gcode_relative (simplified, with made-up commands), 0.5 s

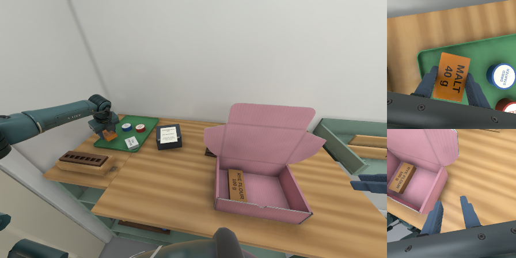R 378 -356 175, 49 37 -79, 60 -80 0, 33. L 540 555 51, 16 37 -92, 93 -38 2, 49. Base. Camera 115 18 473, 79 16 -60, 20 -98 0

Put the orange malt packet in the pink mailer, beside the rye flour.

T2 G91 G1 X-26.8 Y-71.4 Z73.2 A0.0 B0.0 C-6.3 S46.3
